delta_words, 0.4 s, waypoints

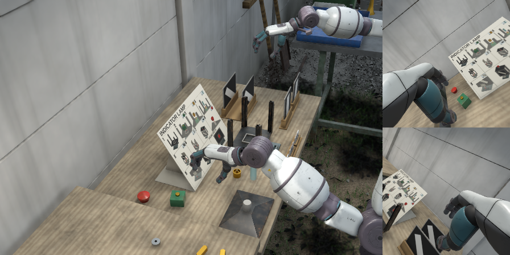R 296 932 1929, -43 90 -1, -90 -43 -1, 65, tips 22 16 153, 33 102 155, 9 100 155. L -2 1056 1221, -36 92 14, 81 38 -44, 76, tips 22 -10 154, 34 -106 155, 9 -106 155. Base. Camera 2029, -4 57 82, 100 6 0

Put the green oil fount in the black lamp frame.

R right 0 tipaway 0 close 11t500505500i500494500m500495500 L left 75 down 66 away 33 tipnear 2 ccw 11 tipright 8 close 3t500496500i500502500m500503500 B500500500
